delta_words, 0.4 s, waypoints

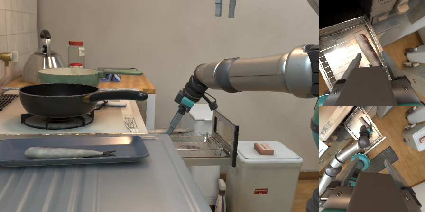R 206 -48 1188, 0 100 0, 60 0 80, 80. L 55 344 1228, -42 86 28, 21 -21 96, 65. Camera 1061, 1 21 98, 100 -4 0

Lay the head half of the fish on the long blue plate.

L down 3 close 3
